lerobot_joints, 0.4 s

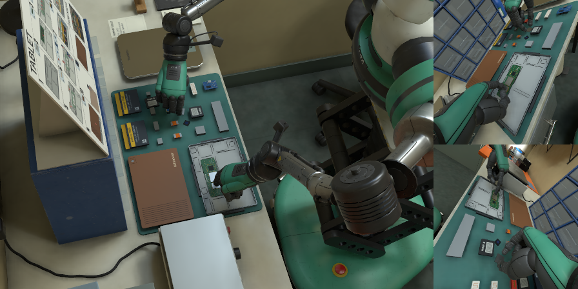R joints 55 47 -58 88 89 -60 -48, 518 -152 27, -1 0 -100, 28 96 0, 4, tips 15 33 124, 16 61 126, 7 44 74, -10 40 66, -21 39 60. L joints -62 136 37 125 39 -39 82, 407 126 27, -12 6 -99, -90 42 14, 0, tips 32 -78 94, 29 -112 121, 5 -41 64, -10 -38 59, -22 -37 55. Torso joints 229. Base. Camera 604 914 1370, -10 -57 -82, -99 15 1
{"right_j1.pos": 54.6, "right_j2.pos": 46.8, "right_j3.pos": -58.3, "right_j4.pos": 87.8, "right_j5.pos": 89.3, "right_j6.pos": -59.7, "right_j7.pos": -48.4, "right_grip.pos": 5, "right_thumb_x.pos": 15.4, "right_thumb_y.pos": 32.7, "right_thumb_z.pos": 124.5, "right_index_x.pos": 15.6, "right_index_y.pos": 60.6, "right_index_z.pos": 125.8, "right_middle_x.pos": 6.6, "right_middle_y.pos": 43.7, "right_middle_z.pos": 74.1, "right_ring_x.pos": -10.0, "right_ring_y.pos": 40.4, "right_ring_z.pos": 66.4, "right_little_x.pos": -21.0, "right_little_y.pos": 39.0, "right_little_z.pos": 59.8, "left_j1.pos": -62.1, "left_j2.pos": 136.0, "left_j3.pos": 37.0, "left_j4.pos": 125.5, "left_j5.pos": 39.5, "left_j6.pos": -38.8, "left_j7.pos": 82.1, "left_grip.pos": 0, "left_thumb_x.pos": 32.4, "left_thumb_y.pos": -78.3, "left_thumb_z.pos": 94.4, "left_index_x.pos": 29.5, "left_index_y.pos": -111.7, "left_index_z.pos": 120.6, "left_middle_x.pos": 5.4, "left_middle_y.pos": -40.5, "left_middle_z.pos": 64.1, "left_ring_x.pos": -9.7, "left_ring_y.pos": -37.7, "left_ring_z.pos": 58.9, "left_little_x.pos": -22.0, "left_little_y.pos": -37.5, "left_little_z.pos": 54.7, "t1.pos": 228.7, "forward.pos": 0.0, "left.pos": 0.0, "turn_left.pos": 0.0}

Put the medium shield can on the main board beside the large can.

{"right_j1.pos": 54.0, "right_j2.pos": 46.3, "right_j3.pos": -58.4, "right_j4.pos": 86.8, "right_j5.pos": 89.1, "right_j6.pos": -59.0, "right_j7.pos": -49.3, "right_grip.pos": 5, "right_thumb_x.pos": 15.2, "right_thumb_y.pos": 32.3, "right_thumb_z.pos": 124.5, "right_index_x.pos": 15.3, "right_index_y.pos": 60.9, "right_index_z.pos": 125.8, "right_middle_x.pos": 6.6, "right_middle_y.pos": 43.7, "right_middle_z.pos": 74.0, "right_ring_x.pos": -10.1, "right_ring_y.pos": 39.7, "right_ring_z.pos": 66.6, "right_little_x.pos": -20.7, "right_little_y.pos": 39.0, "right_little_z.pos": 59.8, "left_j1.pos": -62.1, "left_j2.pos": 136.4, "left_j3.pos": 36.9, "left_j4.pos": 125.2, "left_j5.pos": 40.0, "left_j6.pos": -38.8, "left_j7.pos": 81.9, "left_grip.pos": 0, "left_thumb_x.pos": 32.4, "left_thumb_y.pos": -78.4, "left_thumb_z.pos": 94.4, "left_index_x.pos": 28.2, "left_index_y.pos": -107.2, "left_index_z.pos": 122.7, "left_middle_x.pos": 5.4, "left_middle_y.pos": -40.7, "left_middle_z.pos": 63.8, "left_ring_x.pos": -10.2, "left_ring_y.pos": -37.1, "left_ring_z.pos": 59.0, "left_little_x.pos": -21.2, "left_little_y.pos": -37.1, "left_little_z.pos": 54.8, "t1.pos": 228.6, "forward.pos": 0.1, "left.pos": -0.1, "turn_left.pos": 0.0}
